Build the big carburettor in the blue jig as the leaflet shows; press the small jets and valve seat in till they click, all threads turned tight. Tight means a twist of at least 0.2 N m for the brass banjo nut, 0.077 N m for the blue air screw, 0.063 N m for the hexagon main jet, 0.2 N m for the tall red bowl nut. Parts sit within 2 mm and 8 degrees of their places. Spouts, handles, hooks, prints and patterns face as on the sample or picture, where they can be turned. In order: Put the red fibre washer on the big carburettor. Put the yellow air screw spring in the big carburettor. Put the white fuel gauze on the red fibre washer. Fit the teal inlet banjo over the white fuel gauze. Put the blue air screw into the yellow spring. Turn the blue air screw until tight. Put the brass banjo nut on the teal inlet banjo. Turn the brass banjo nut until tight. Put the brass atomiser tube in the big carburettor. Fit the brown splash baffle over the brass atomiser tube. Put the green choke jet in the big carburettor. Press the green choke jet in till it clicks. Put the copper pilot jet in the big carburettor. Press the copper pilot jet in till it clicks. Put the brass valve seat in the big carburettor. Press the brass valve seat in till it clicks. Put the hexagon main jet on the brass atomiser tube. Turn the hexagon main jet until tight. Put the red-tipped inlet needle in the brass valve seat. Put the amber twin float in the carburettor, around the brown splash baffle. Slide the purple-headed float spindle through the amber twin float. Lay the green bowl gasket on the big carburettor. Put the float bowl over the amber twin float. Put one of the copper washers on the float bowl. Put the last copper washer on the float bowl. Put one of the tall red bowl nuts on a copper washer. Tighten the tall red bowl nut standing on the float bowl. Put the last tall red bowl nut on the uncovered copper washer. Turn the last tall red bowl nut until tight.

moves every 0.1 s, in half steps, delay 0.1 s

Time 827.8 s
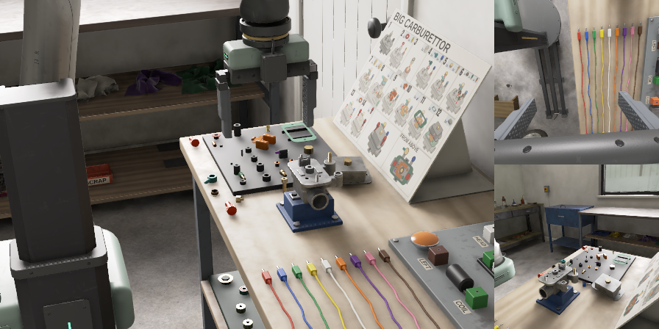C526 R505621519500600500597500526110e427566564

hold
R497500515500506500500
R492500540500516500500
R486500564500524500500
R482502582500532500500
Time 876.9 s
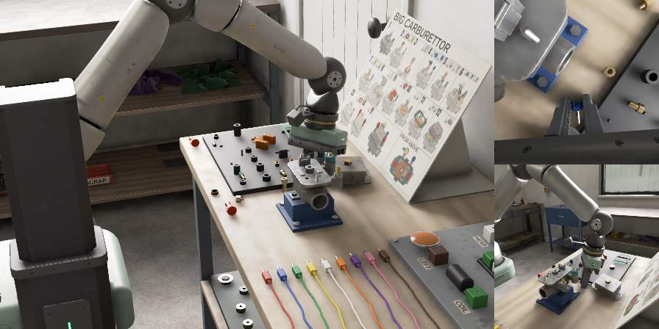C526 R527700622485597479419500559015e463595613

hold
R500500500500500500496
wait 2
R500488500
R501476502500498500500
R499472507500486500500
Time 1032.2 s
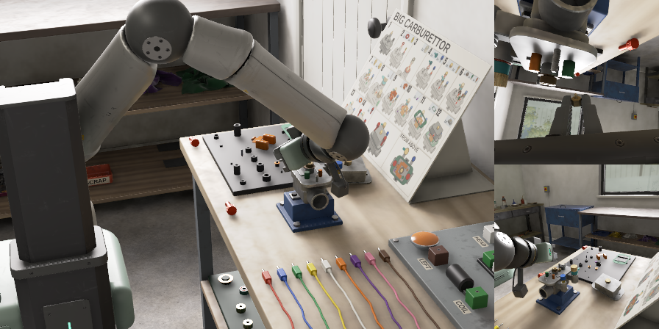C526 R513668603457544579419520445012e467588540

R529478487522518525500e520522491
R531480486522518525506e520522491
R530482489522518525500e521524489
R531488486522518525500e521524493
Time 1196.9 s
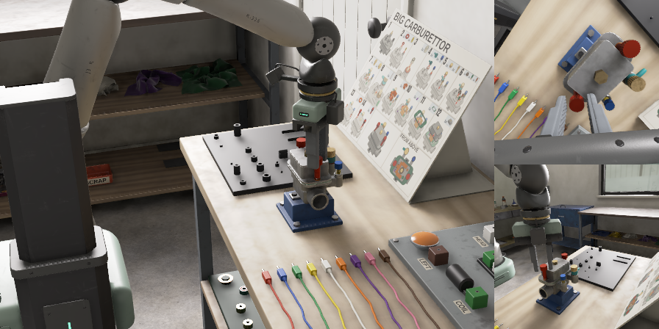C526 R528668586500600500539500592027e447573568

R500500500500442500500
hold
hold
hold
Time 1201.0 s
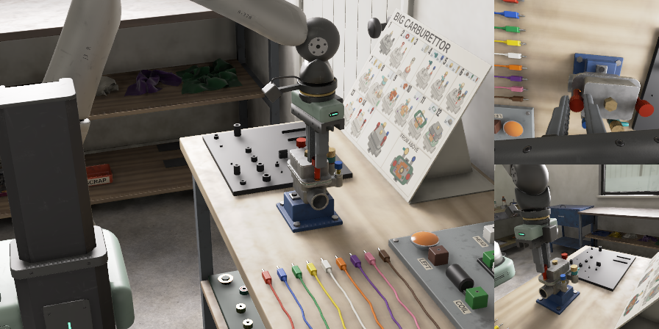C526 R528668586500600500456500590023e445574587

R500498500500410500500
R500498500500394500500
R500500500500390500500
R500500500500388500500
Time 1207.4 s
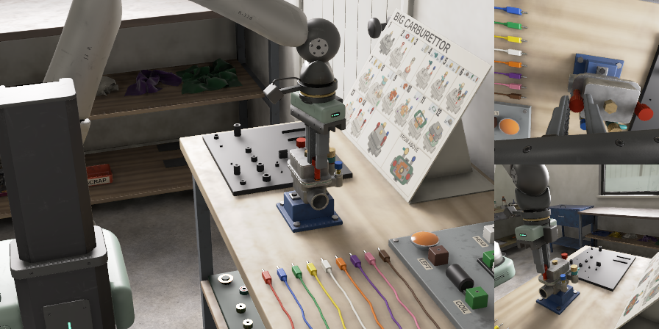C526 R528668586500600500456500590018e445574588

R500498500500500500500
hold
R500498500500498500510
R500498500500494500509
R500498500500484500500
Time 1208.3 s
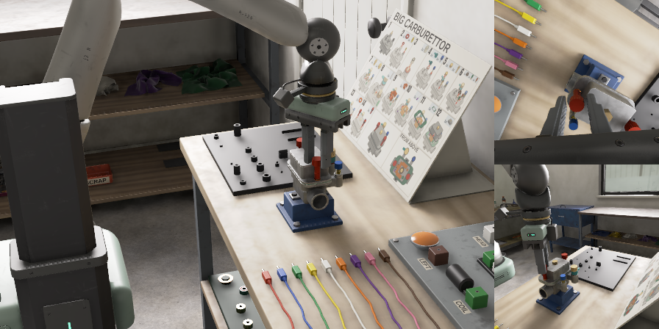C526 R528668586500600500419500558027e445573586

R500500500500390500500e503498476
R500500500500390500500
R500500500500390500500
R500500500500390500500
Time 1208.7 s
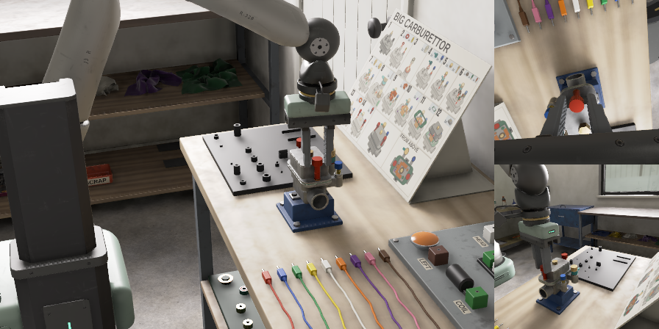C526 R528668586500600500402500478027e445573581

R500500500500392500500
R500500500500390500500
R500502500501390502500
R500500500501390502500
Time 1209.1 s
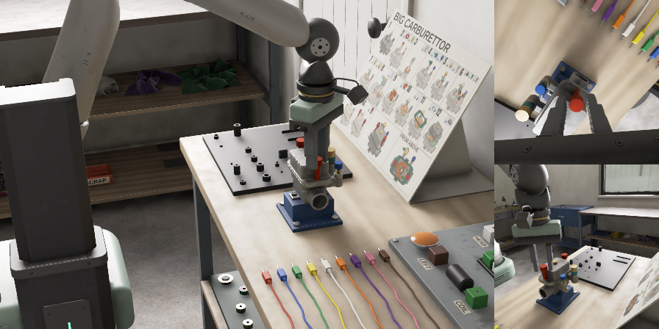C526 R528668586500600500451500413027e445573578

R500500500500390500500
R500500500499390498500
R500500500500390500500e504498482
R500500500500390500500
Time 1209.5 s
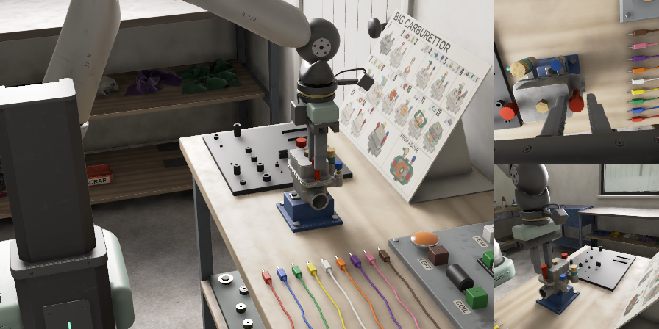C526 R528668586500600500531500405027e446572576

R500500500500390500500
R498500501500390500500
R500500500500390500500
R502500499500390500500
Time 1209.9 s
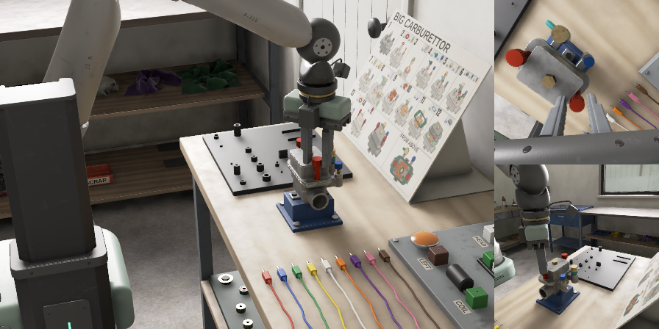C526 R528668586500600500591500460027e447572573

R500500500500390500500
R500500500500390500500
R500500500500390500500e501502481
R500502500500390500500
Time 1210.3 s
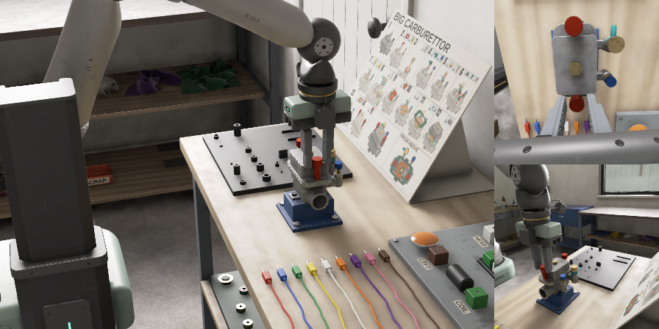C526 R528668586500600500591500541027e447572571

R499500498500390500500
R500500500500390500500
R500500500500390500500
R500500500502398499500
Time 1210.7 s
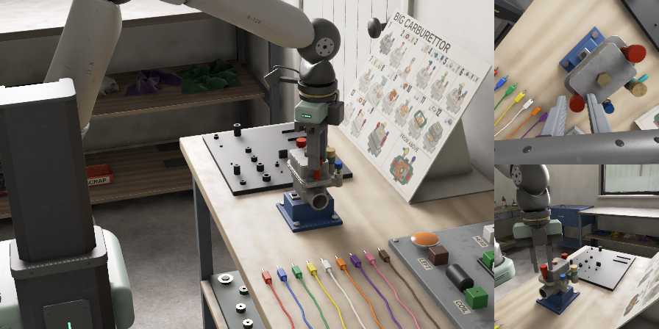C526 R528668586500600500531501595027e448573567

R500500500502436499500
R500500500500478500500
hold
hold
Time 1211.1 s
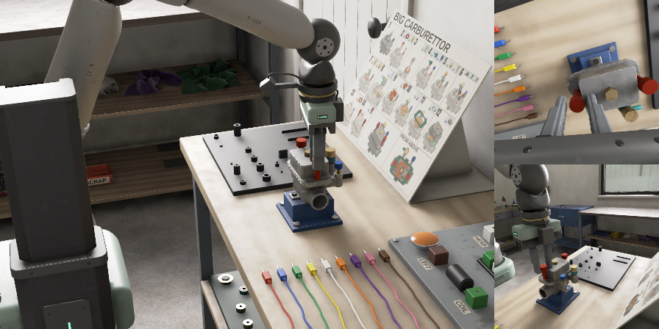C526 R528668586500600500492500600027e448573566

R500500500500506500491
R500500500500518500500
R500500500500554500492
R500500500500590500500
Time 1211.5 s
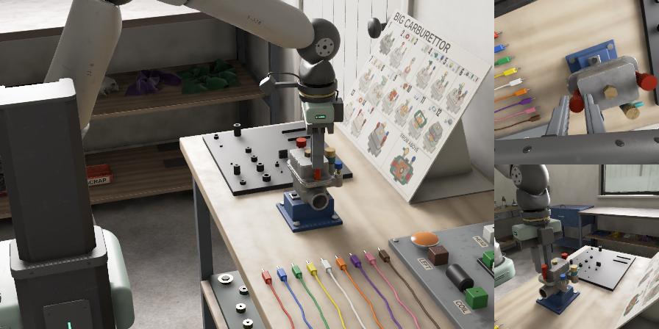C526 R528668586500600500504500600018e448573566

R500500500500606500492
R500500500500610500500e499498507
R500500500500612500500
R500500500500612500500
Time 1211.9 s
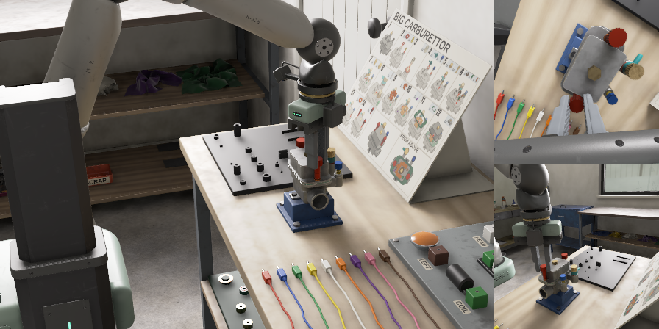C526 R528668586500600500574500567017e447573568

R500500500500610500500
R500500500500610500500
R499500498500610500500
R499498498500610500500
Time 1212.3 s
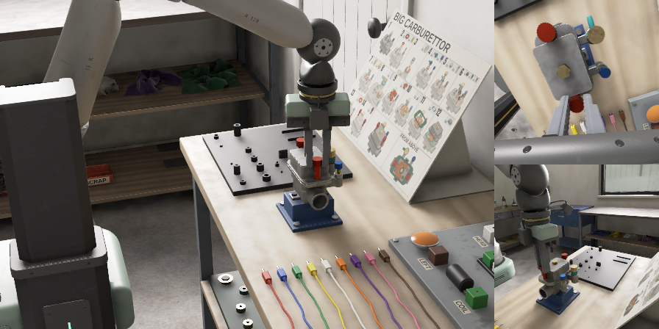C526 R528668586500600500599500489017e447572571

R499498498500610500500
R499498498500610500500
R499498498500610500500e498500505
R499498498500610500500
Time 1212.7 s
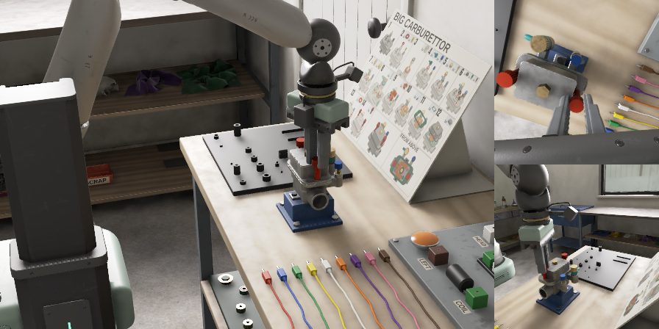C526 R528668586500600500559500419017e446572574

R499498498500610500500
R500498500500610500500
R500498500500610500500
R500498500500610500500
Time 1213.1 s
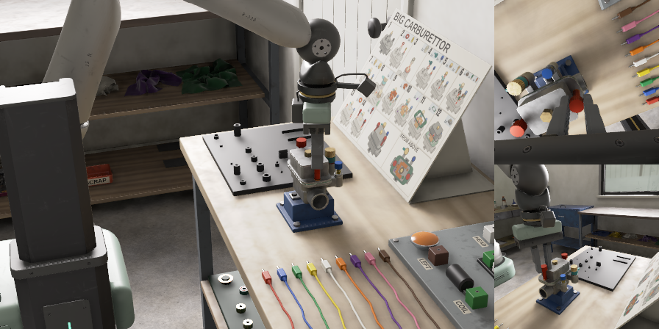C526 R528668586500600500479500402017e446572577

R500498500500610500500
R500498500500610500500
R500498500500610500500e498500508
R500498500500610500500
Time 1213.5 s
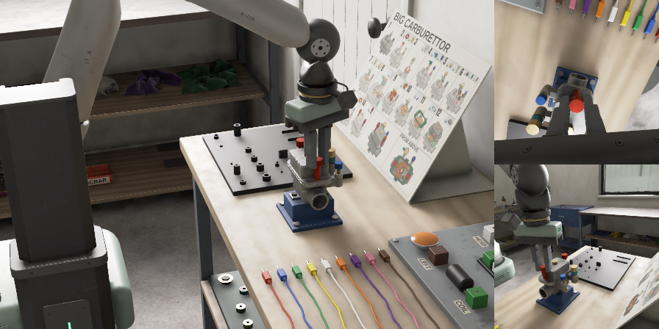C526 R528668586500600500414500449017e445573580

R500498500500610500500
R500498500500610500500
R500498500500610500500
R500498500500610500500
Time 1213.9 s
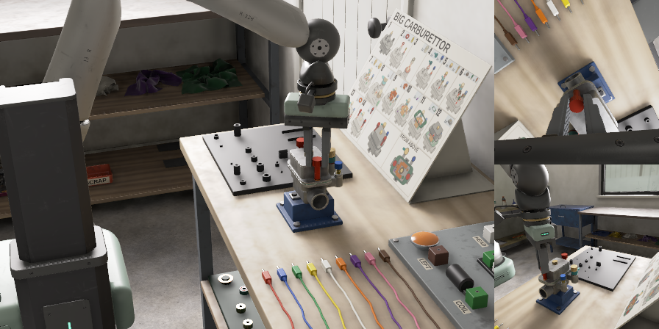C526 R528668586500600500405500530017e445573583

R500498500500610500500
R500498500500602500500e498502513
R500498500500564500500
hold
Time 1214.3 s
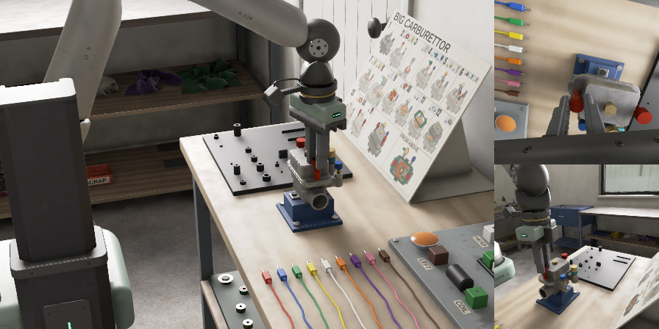C526 R528668586500600500452500588017e445574587

R500498500500504500500
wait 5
R500496500
hold
hold
R500496500500494500510
R500496500500484500509
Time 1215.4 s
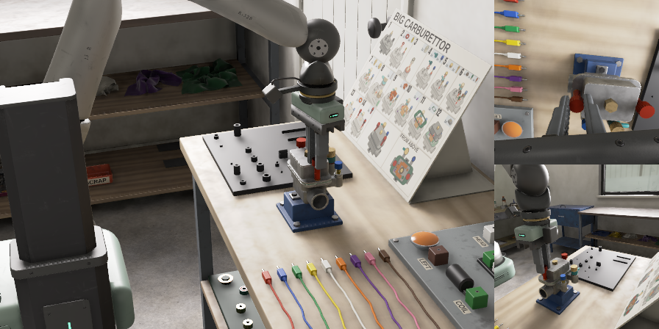C526 R528668586500600500456500590017e445574587

R500496500500448500500
R500500500500410500500
R499502498500392500500
R499502498500390500500
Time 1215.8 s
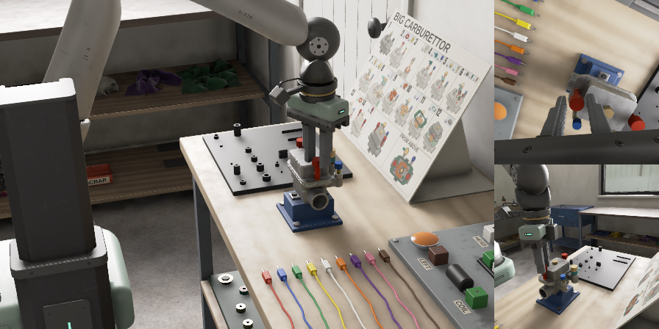C526 R528668586500600500426500567026e445573585

R500500500500390500500
R501500502500390500500
R501500502500390500500
R500500500500390500500e502498478
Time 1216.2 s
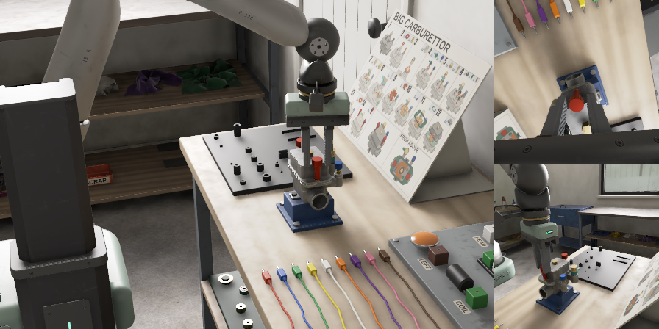C526 R528668586500600500401500490026e445573582

R499500498500390500500
R499500498500390500500
R501502502500390500500
R501502502500390500500
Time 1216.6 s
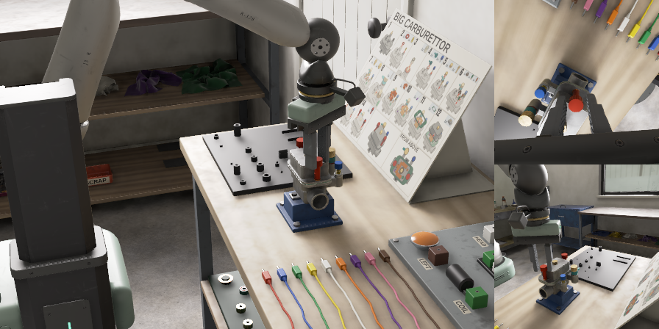C526 R528668586500600500441500419026e445572578

R500500500500390500500
R500498500500390500500
R500500500498390501500
R500502500498390501500
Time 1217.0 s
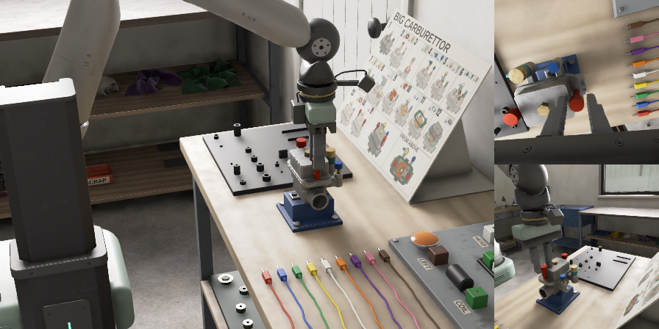C526 R528668586500600501521500402026e446572576

R500500500500390500500e503500480
R499500498500390500500
R499500498500390500500
R499500503500390500500
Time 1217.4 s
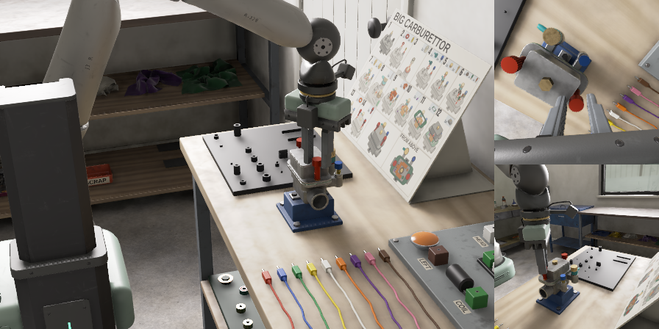C526 R528668586500600500587500450026e447572572

R500500500500390500500
R500500500500390500500
R500500500500392500500
R500500500500392500500
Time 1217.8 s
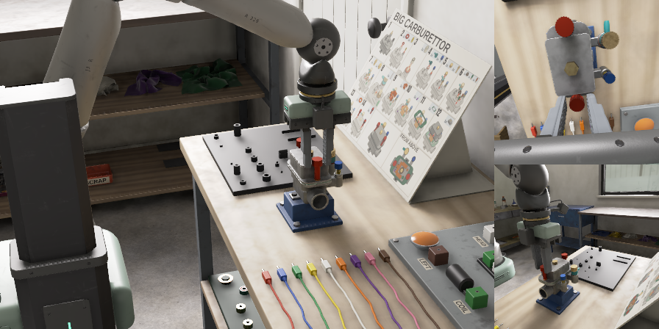C526 R528668586500600500591500541026e447573570

R500500500500390500500
R500500500500388500500e503502480
R500500500500390500500
R502500499500398500500
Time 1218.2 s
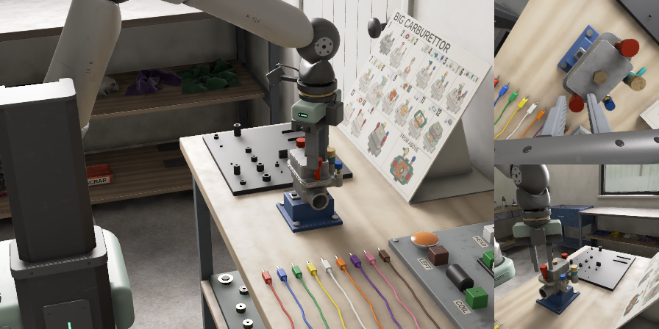C526 R528668586500600500541500591026e447573567

R500500500500436500500
hold
hold
R500500500500500500500
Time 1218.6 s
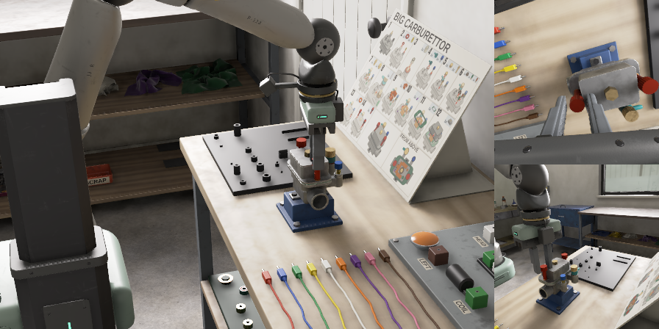C526 R528668586500600500493500600026e448573565

hold
R500500500500500500491
R501500502500504500500
R500500500500514500491
R500500500500552500500
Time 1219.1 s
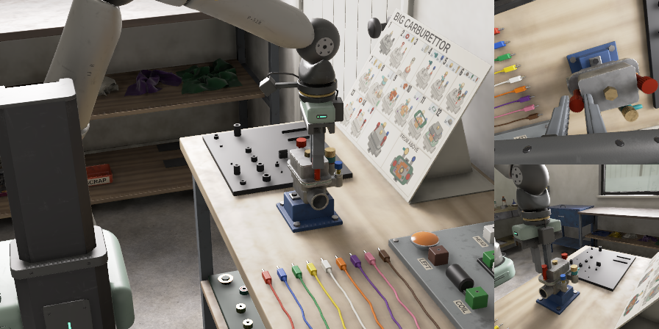C526 R528668586500600500495500600018e448573565

R500500500500590500492
R500500500500606500500
R500500500500608500500
R500500500500610500500
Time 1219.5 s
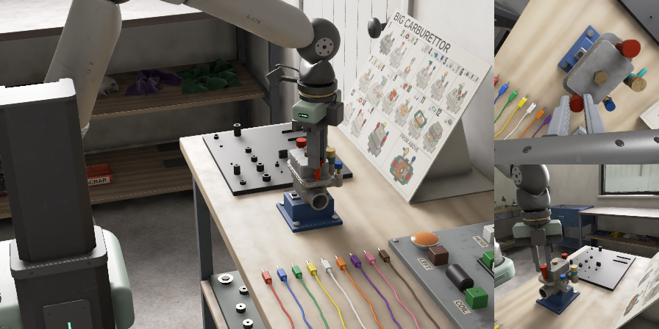C526 R528668586500600500558500582017e447573568

R500500500500610500500
R500498500500610500500
R499498498500610500500e498498505
R499498498500610500500
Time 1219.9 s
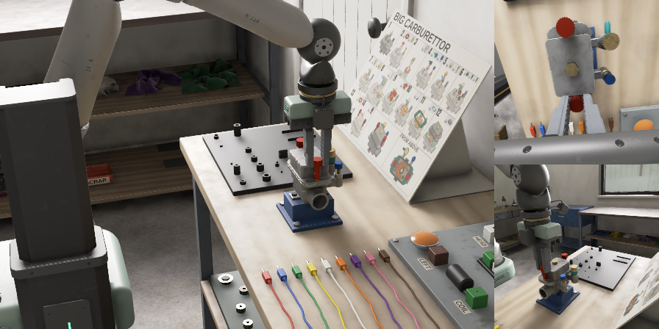C526 R528668586500600500599500512017e447573571

R499498498500610500500
R499498498500610500500
R499498498500610500500
R499498498500610500500
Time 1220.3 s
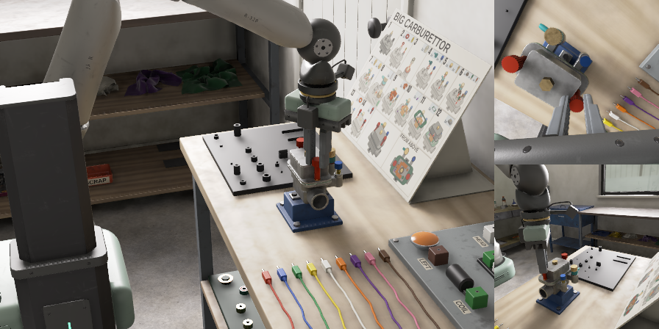C526 R528668586500600500575501434017e447572573

R499498498500610500500
R499498498500610500500
R499498498500610500500
R500498500500610500500e499500507
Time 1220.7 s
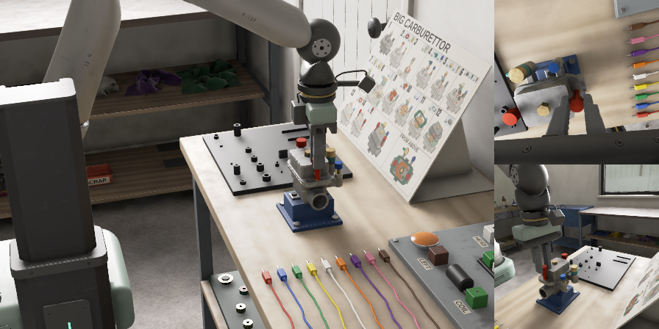C526 R528668586500600501502501400017e446572576

R500498500500610500500
R500498500500610500500
R500498500500610500500
R500498500500610500500
